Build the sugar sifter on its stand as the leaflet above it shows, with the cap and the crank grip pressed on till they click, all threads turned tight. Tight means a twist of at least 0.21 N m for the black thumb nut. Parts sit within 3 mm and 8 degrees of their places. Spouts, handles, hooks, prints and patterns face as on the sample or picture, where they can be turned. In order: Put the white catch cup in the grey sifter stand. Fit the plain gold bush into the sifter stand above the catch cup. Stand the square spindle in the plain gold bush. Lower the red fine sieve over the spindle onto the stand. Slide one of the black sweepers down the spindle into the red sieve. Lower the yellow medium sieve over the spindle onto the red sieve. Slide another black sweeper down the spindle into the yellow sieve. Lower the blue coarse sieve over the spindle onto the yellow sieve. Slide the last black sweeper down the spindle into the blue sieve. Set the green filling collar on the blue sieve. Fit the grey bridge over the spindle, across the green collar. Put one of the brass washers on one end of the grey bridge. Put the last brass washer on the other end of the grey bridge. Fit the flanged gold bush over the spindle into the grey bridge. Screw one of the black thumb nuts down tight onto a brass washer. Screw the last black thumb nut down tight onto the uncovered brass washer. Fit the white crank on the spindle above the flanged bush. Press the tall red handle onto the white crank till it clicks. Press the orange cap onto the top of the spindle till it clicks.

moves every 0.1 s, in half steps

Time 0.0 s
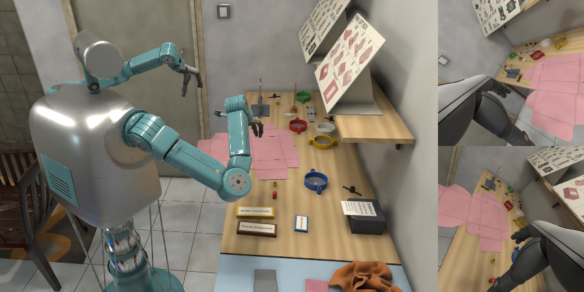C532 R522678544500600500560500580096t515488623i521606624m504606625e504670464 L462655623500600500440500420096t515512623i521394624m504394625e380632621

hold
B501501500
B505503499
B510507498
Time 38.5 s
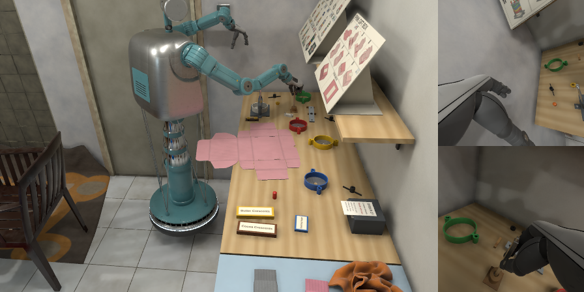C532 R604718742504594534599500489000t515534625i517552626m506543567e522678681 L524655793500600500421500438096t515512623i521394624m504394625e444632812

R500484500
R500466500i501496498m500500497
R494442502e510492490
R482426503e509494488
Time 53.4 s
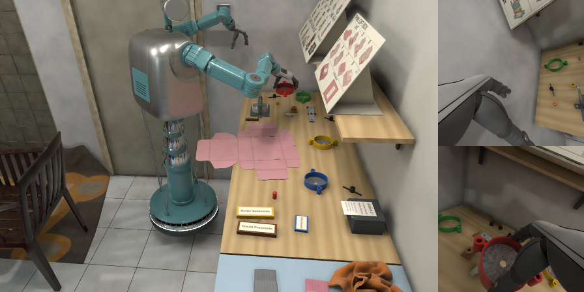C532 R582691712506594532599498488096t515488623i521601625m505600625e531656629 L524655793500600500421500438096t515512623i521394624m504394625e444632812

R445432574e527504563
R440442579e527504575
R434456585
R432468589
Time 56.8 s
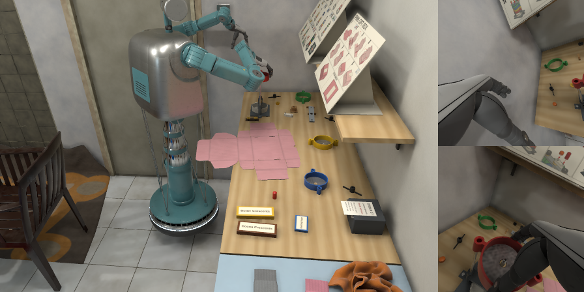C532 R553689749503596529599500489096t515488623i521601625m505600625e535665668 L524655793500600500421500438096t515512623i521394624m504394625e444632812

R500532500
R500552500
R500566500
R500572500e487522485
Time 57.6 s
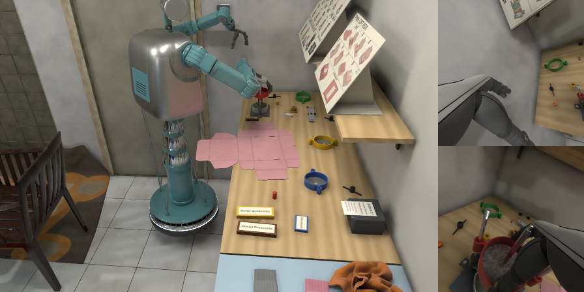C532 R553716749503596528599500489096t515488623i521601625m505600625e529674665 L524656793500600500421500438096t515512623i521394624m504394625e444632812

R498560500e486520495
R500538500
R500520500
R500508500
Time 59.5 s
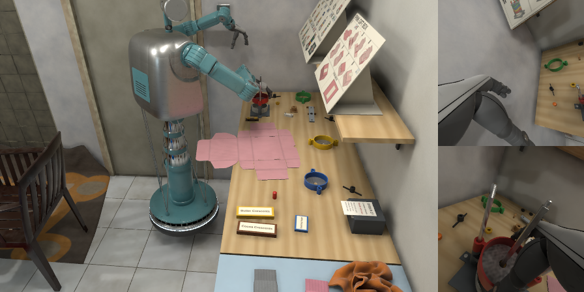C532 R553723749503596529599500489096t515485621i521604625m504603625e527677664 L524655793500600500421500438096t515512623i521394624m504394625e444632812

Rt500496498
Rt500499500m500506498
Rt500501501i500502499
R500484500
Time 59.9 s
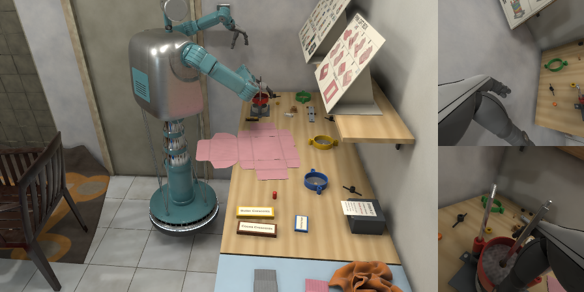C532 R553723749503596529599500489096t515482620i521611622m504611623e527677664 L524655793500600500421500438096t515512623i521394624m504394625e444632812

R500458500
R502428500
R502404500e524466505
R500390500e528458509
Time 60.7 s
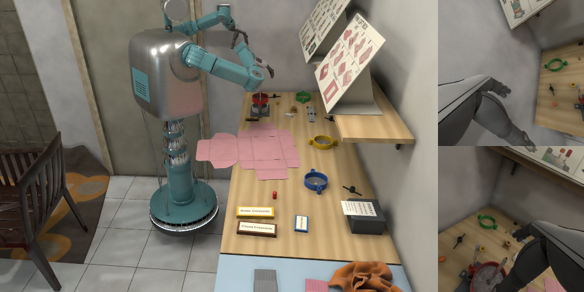C532 R553688749504596529599499489096t515482620i521611622m504612623e535664668 L524655793500600500421500438096t515512623i521394624m504394625e444632812

R500472500
hold
hold
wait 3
R500502502
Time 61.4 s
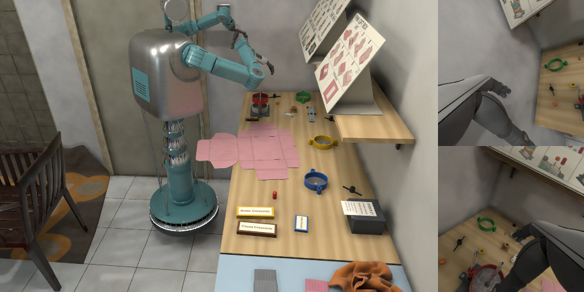C532 R553684749504596529599500489096t515482620i521611622m504612623e535663669 L524655793500600500421500438096t515512623i521394624m504394625e444632812

hold
hold
hold
Le506512494
Le509536488
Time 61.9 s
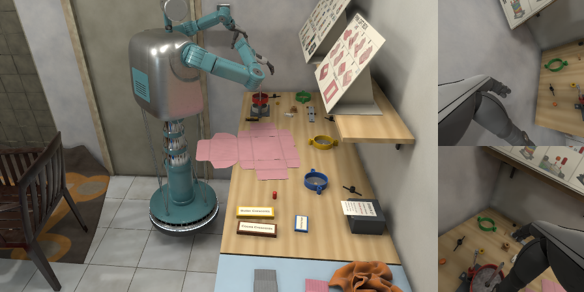C532 R553685749504596529599500489096t515482620i521611622m504612623e535663669 L524655793500600500421500438096t515512623i521394624m504394625e444633812

Le517548479
Le517554475
Le517552471
Le518548467
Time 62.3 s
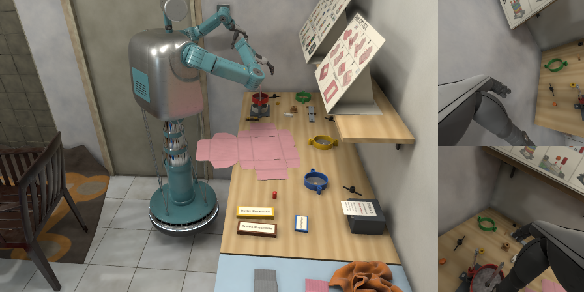C532 R553685749503596529599500489096t515482620i521611622m504612623e535663669 L524655793500600500421500438096t515512623i521394624m504394625e447644807

hold
Le507514488
hold
hold
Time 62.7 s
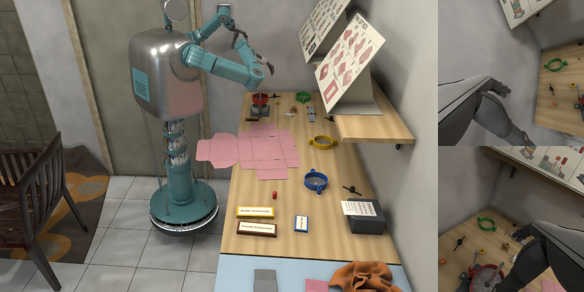C532 R553685749503596529599500489096t515482620i521611622m504612623e535663669 L524655793500600500421500438096t515512623i521394624m504394625e449648803

hold
R496498508500494500500t501504502i500496502m500497502 L490510494500506500500e487502513
R491498520500486500500t500510504i500491504m500491503 L479522487500512500500e473506527
R482494539502476500500t500514503i500487503m500487502 L461542478500522498500e454516542
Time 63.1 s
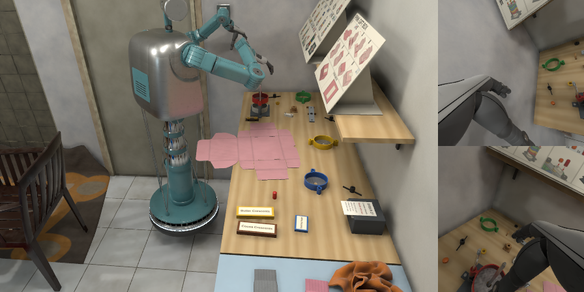C532 R552684751502596529600500494096t515486622i521607623m504608624e535663670 L522658792500600500419500442096t515512623i521394624m504394625e447648806

R474492553502468500500t500513502i500488502m500488501 L445558470500530498500e442534543
R469492563502464500500t500507500i500491500m500489500 L436568465500536500500
R469490565502462500500t500505500i500490500m500488500 L434570461500540500500
R469490563502460502500t500509500i500488500m500488500 L432572461500540500500
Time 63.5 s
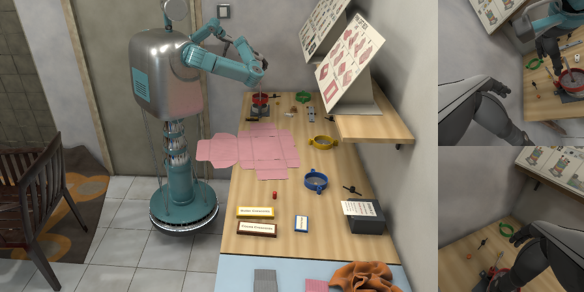C532 R546683763495595530598500519078t515499624i521592625m504592625e535662675 L509671785502600501407502463096t515512623i521394624m504394625e434658813

R471492559502462502500t500512500i500488500m500488500 L432572461500540498500
R478494545502472500500t500511500i500488500m500488500 L432572461498540498500
R485494529502482500500t500511500i500488500m500488500 L432572461498538500500
R493496514502492500500t500511500i500489500m500488500 L436570461500538500500e426542505
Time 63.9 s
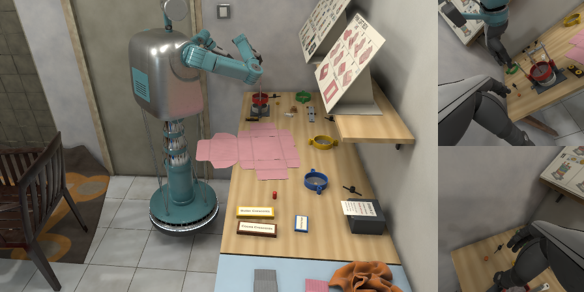C532 R540681773488595529592500539049t515512624i521576626m504576625e534661680 L495686776503600500400503491096t515512623i521394624m504394625e418668816

R498500504t500510500i500495500m500495500 L440564465500536500500e430536501
Rt500502500m499500500 L453548474500526500500e446522502
Rt500503499i500495499m500498499 L471532483500516500500
Rt500501500i500498500m500498500 L486516491500508500500
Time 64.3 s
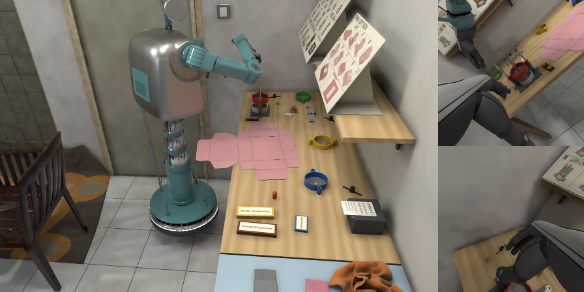C532 R540681773487595529592500540036t515520624i521570625m504571625e534661681 L485696770504600500401504511096t515512623i521394624m504394625e406674817

Rt500504500
Rt500500501m500501500
Rt500506499i500496499m500498499
Rt500502500i501500500m500499500
Rt500505499i500498499 Le498514490
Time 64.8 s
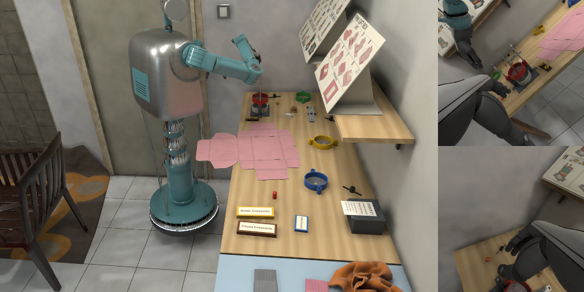C532 R540681773487595529592500540028t515525624i521567625m504569625e534661681 L485697770504600500401504512096t515512623i521394624m504394625e405674817

Rt500500501i500502501 Le497540468
Rt500499500 Le498560450
Le501564440
Le503562436
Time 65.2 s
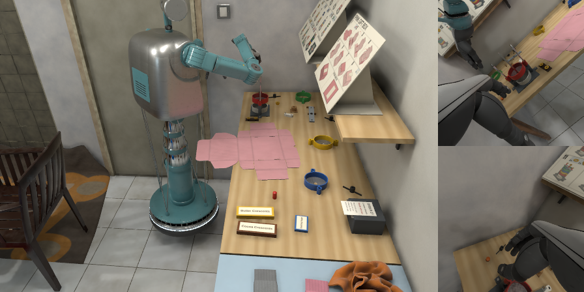C532 R540681773487595529592500540029t515525624i521569626m504569625e534661680 L485697770504600500401504512096t515512623i521394624m504394625e405684808

Le507558430
Le509552424
Le509536442
hold
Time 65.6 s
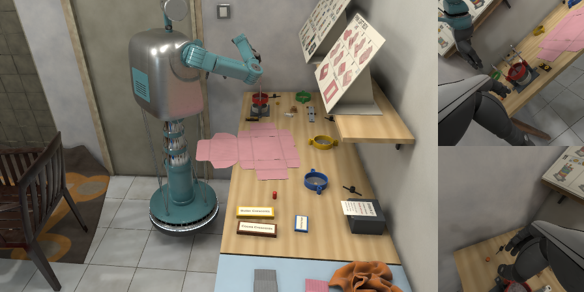C532 R540681773488595529592500540030t515524624i521569626m504569625e534661681 L485697770504600499401504512096t515512623i521394624m504394625e407694794

hold
hold
hold
L508500490
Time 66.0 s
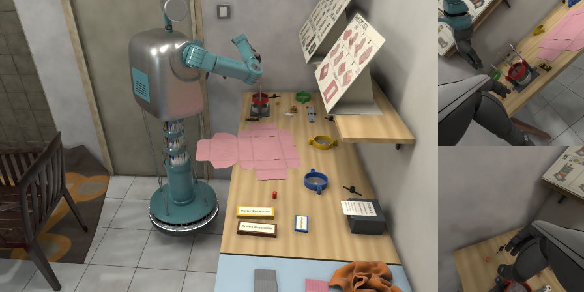C532 R540681773487595529592500540030t515524624i521569626m504569625e534661681 L485697770504600500401504512096t515512623i521394624m504394625e407695793

L517500479
L530500461
L540500446
L547500438e557490481
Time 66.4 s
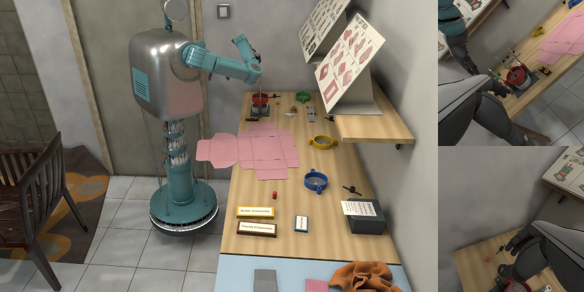C532 R540681773487595529592500540030t515524624i521569626m504569625e534661681 L490697763504600500401504512096t515512623i521394624m504394625e414695789

L545500440e554478498
L534500453e542478506
L523500469e528484503
L511500484
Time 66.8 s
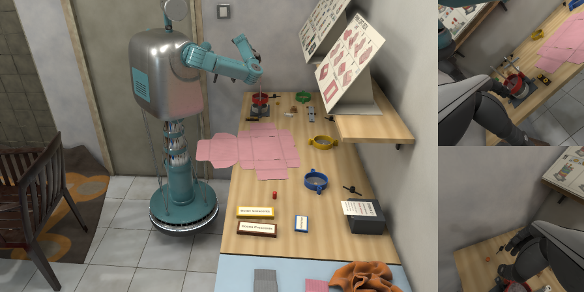C532 R540681773488595529592500540030t515524624i521569626m504569625e534661681 L498697753503600500401503512096t515512623i521394624m504394625e423691789

hold
hold
hold
B504500500
B515502501
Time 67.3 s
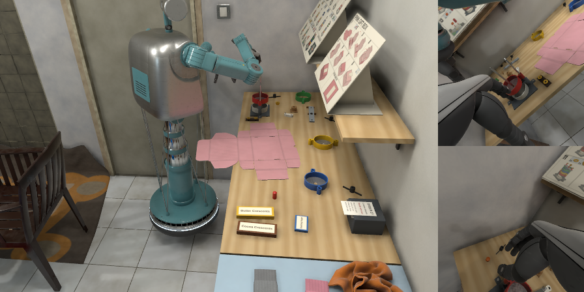C532 R540681773488595529592500540030t515524624i521569626m504569625e534661681 L499697752504600500401504512096t515512623i521394624m504394625e424691790

B530504501
B543506501
B552507502
R502500502 B555508502
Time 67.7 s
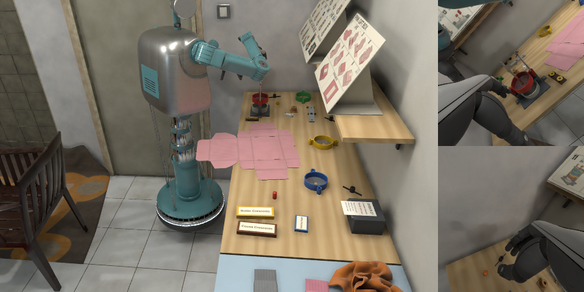C532 R552681786487595529592500540030t515524624i521569626m504569625e546661694 L511697765504600500401504511096t515512623i521394624m504394625e436691802

B552507502
B544506502
B532504502
B516502501
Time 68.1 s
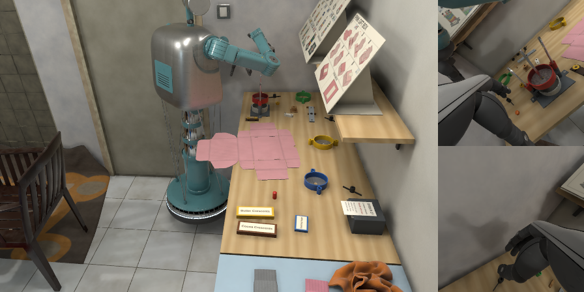C532 R566681802487595529591500541030t515524624i521569626m504569625e560661709 L525697781503600500401503511096t515512623i521394624m504394625e449691817

hold
hold
hold
hold
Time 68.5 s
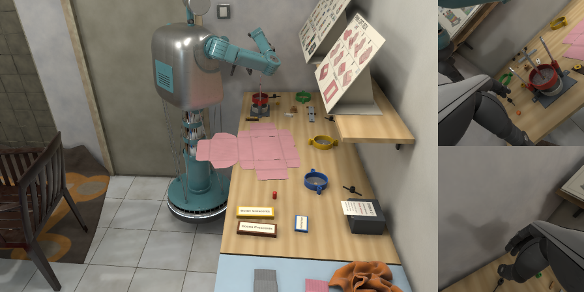C532 R566681802487595529591500541030t515524624i521569626m504569625e561661709 L524697780504600500401504511096t515512623i521394624m504394625e450691817

hold
hold
hold
R500506500e494518504 L500506500
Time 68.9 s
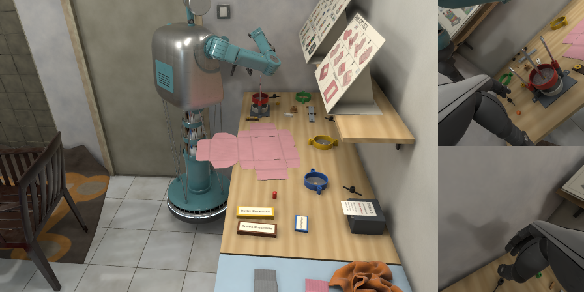C532 R566681802487595529591500541030t515524624i521569626m504569625e561661709 L525697781504600500401504511096t515512623i521394624m504394625e450691817

R500522502e485550511 L502520500e502522498
R500540502e479578517 L500538500e502542496
R500552502e477592519 L500550500e500552496
R502556500e475592517 L500556502e498554496
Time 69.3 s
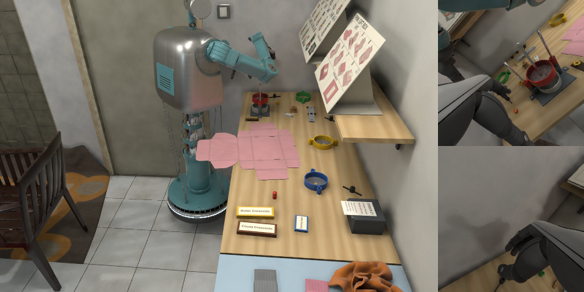C532 R566688802487595529591500541030t515524624i521569626m504569625e557675712 L525704781504600500401504511096t515512623i521394624m504394625e449698817

R502548500e479582517 L500548500e502552498
R500542500500500500500e483574519 L500542500e506550498
R500536500e483572521 L500536500e510548496
R498526500e481566525 L500526500e514542497
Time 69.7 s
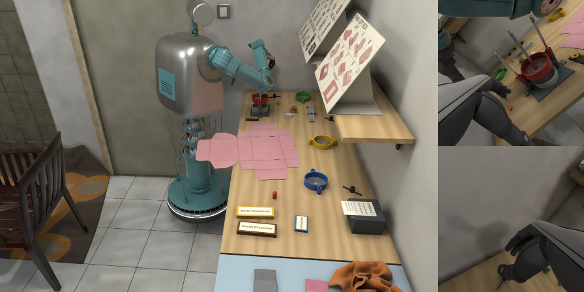C532 R566698802487595529591500541030t515524624i521569626m504569625e553691716 L525714781504600500401504511096t515512623i521394624m504394625e450709816

R498508500e481542521 Le512522497
R504502502500500500500 L502512504
hold
R502500500
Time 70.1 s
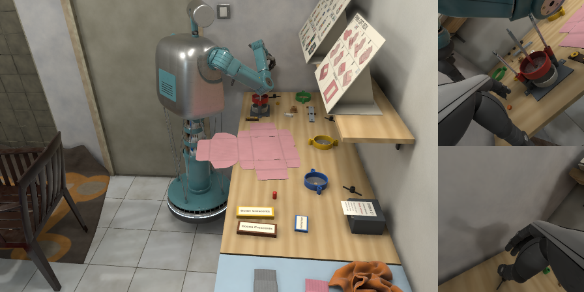C532 R567698802487595529591500541030t515524624i521569626m504569625e553692716 L525715781504600500401504511096t515512623i521394624m504394625e450710816

hold
hold
hold
Re527476487
Re545452476
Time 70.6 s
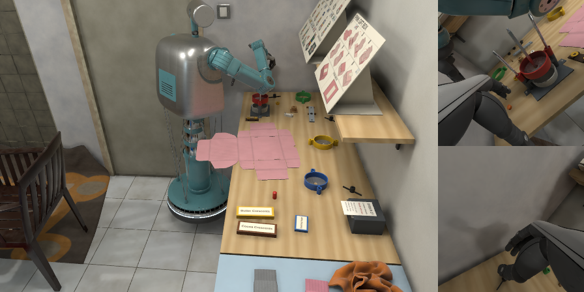C532 R567698802488595529591499541030t515524624i521569626m504569625e555690715 L525715781504600500401504511096t515512623i521394624m504394625e450710816

Re549440472
Re543438476
R500500500e539436480
Re535434484
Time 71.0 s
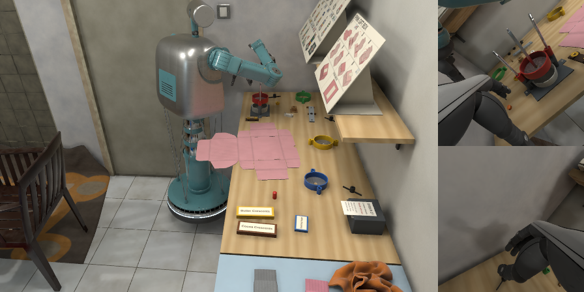C532 R567698802488595529591499541030t515524624i521569626m504569625e564677710 L525714781504600500401504511096t515512623i521394624m504394625e450710816

Re531432485
Re525436489
hold
hold
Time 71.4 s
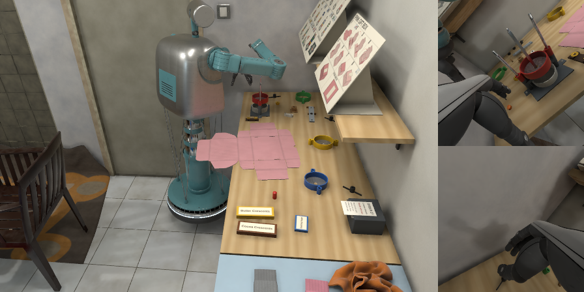C532 R567698802487595529591500541030t515524624i521569626m504569625e569666708 L525714781504600500401504511096t515512623i521394624m504394625e450710816

hold
R502506500500494500500
R506514498500488500500
R512524495502478500500e503502472
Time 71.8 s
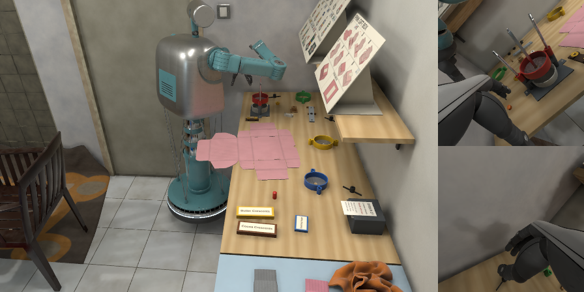C532 R568700802486595529589500546030t515524624i521569626m504569625e569666707 L525714781504600500401504511096t515512623i521394624m504394625e450710816

R516532495502470500500
R520536493502464500500 L500500500
R520540493502462502500
R520540495502462502500
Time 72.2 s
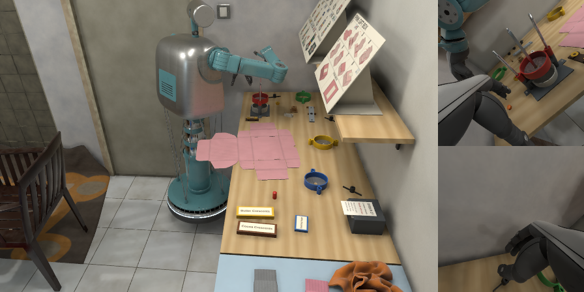C532 R571707801478594525574500568030t515524624i521569626m504569625e570668699 L525714781504600500401504511096t515512623i521394624m504394625e450710816

R520540495502462500500
R520542493502462500500
R520542493502462500500
R520540495502462500500
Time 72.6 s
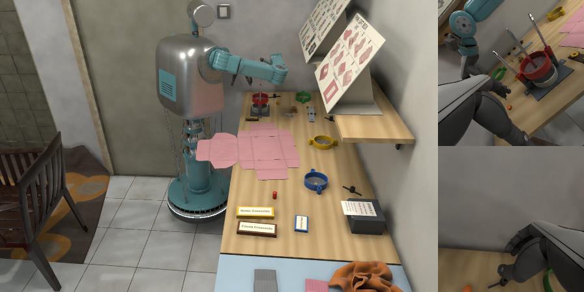C532 R575716799471594519553499585030t515524624i521569626m504569625e570670696 L525714781504600500401504511096t515512623i521394624m504394625e450710816

R520540495502460500500
R518540495502460500500
R518540495502462500500
R518540495502462500500
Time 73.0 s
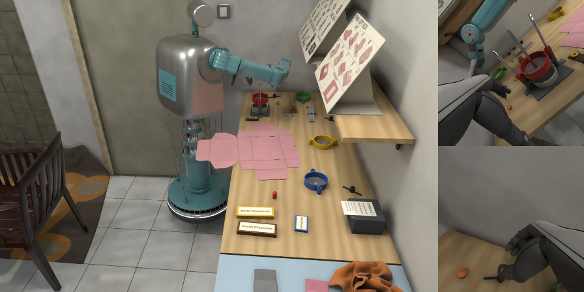C532 R579724798466593512527498596030t515524624i521569626m504569625e568673700 L525714781504600500401504511096t515512623i521394624m504394625e450710816

R516536497502464500500
R512526497502472500500
R506518496500482500500
R504508498500492498500
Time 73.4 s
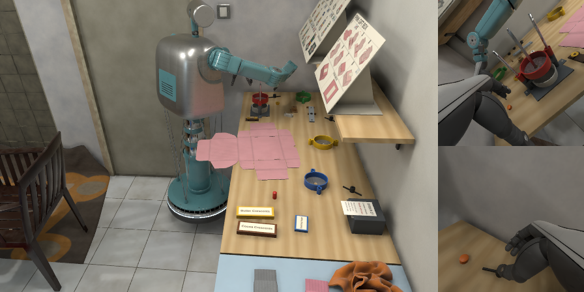C532 R581729797464593506510497599030t515524624i521569626m504569625e566676707 L525714781504600500401504511096t515512623i521394624m504394625e450710816

R502504500
hold
hold
hold
R500516500500498500500
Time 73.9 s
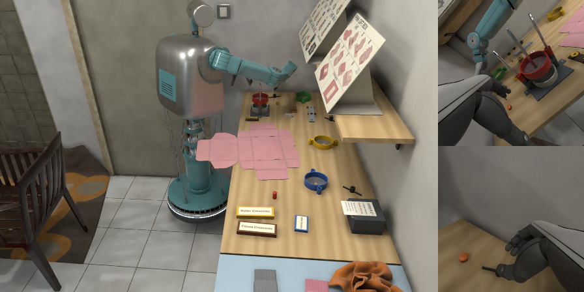C532 R582730797465593506510497599030t515524624i521569626m504569625e566676707 L525714781504600500401504511096t515512623i521394624m504394625e450710816

R500534502
R500548502
R500550502
R500544500
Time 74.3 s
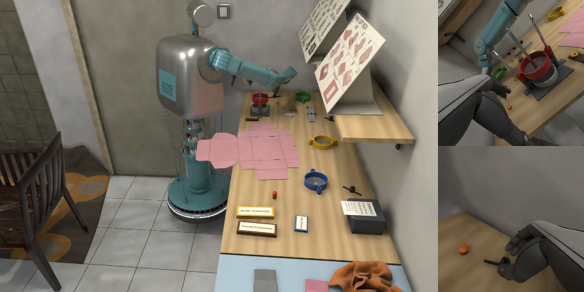C532 R581739797465593506509497600030t515524624i521569626m504569625e563680711 L525714781504600500401504511096t515512623i521394624m504394625e450710816

R500532500
R500516500500500500500
hold
R500500500
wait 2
Rt500504500i500493499m500495500
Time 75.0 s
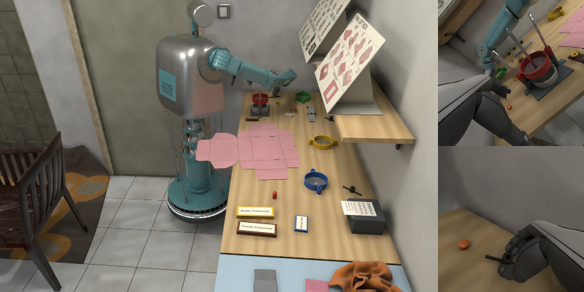C532 R581742797465593506509497600030t515524624i521569626m504569625e562682712 L525714781504600500401504511096t515512623i521394624m504394625e450710816

hold
Rt500504500i500494499m500495500
Rt500503500i500496500m500495500
Rt500503500i500496500m500495500
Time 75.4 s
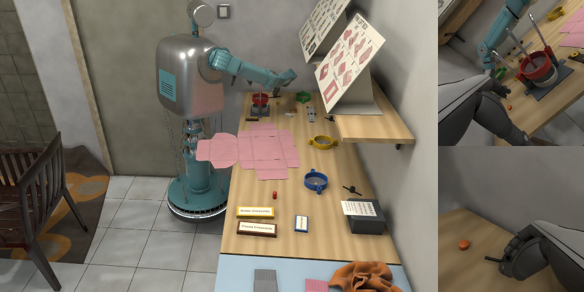C532 R581742797465593506509497600019t515529624i521562625m504562625e562682712 L525714781504600500401504511096t515512623i521394624m504394625e450710816

Rt500501500i500496500m500495500
Ri500499500m500499500
Rt500505499i500498499
Rt501511497i499496498m500499498
Rt501513497i499494498m500497498
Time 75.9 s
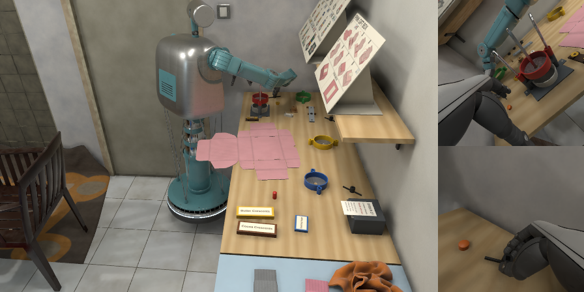C532 R581742797465593506509497600016t515530624i521560625m504561625e562682712 L525714781504600500401504511096t515512623i521394624m504394625e450710816

Rt501511497
Ri500493498m500496499
Ri500492498
hold
hold
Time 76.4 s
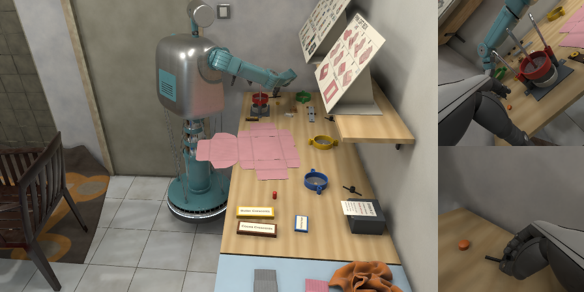C532 R581742797465593506509497600014t516531624i521559625m504560625e562682712 L525714781504600500401504511096t515512623i521394624m504394625e450710816

R500486500
R500468500500502500500e515482483
R502446500500510500500
R500434496500518500500
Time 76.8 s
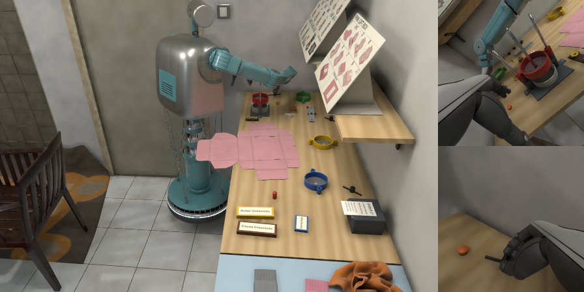C532 R582736798465593507512497599014t516531624i522559625m504560625e564679709 L525714781504600500401504511096t515512623i521394624m504394625e450710816

R500428496500528500500
R498432494502534502500
R498434496502536502500
R498436494500538502500
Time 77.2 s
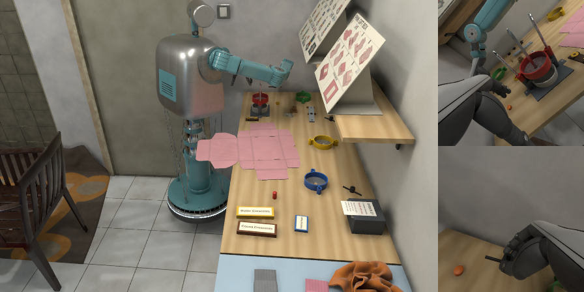C532 R581722797467593515534496594014t516531624i522559625m504560625e569672698 L525714781504600500401504511096t515512623i521394624m504394625e450710816

R498434496500540502500
R496436496500540502500e511462472
R496436496500538500500
R498436494500538500500
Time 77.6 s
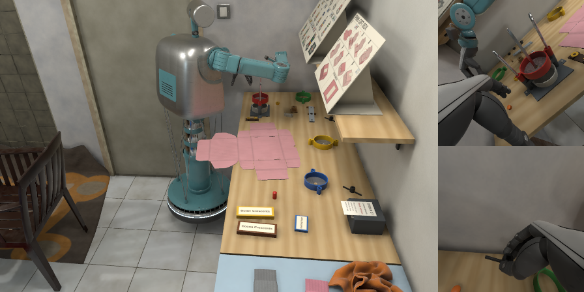C532 R581708796473593524558496581014t516531624i522559625m504560625e571664692 L525714781504600500401504511096t515512623i521394624m504394625e450710816

R498436494500540502500
R498436496500540502500
R498436496500538502500
R496434496500538500500
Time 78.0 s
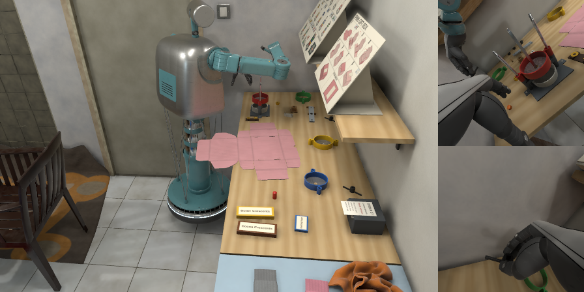C532 R581695795480593531579497562014t516531624i522559625m504560625e572660692 L525714781504600500401504511096t515512623i521394624m504394625e450710816

R496436496500538500500
R496436498500538500500e505464526
R498438498500538502500
R496442496498534502500
